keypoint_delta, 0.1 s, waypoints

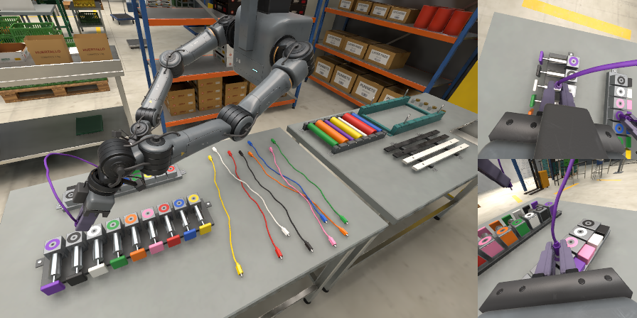R -412 606 566, -29 34 -90, -95 0 30, 14. L -349 509 320, -51 82 -26, -45 0 89, 14. Base. Camera 678, 5 65 76, 100 -7 0

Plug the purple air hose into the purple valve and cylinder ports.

R505517504488502505515502496 L500501501509501488496500513 B500500500
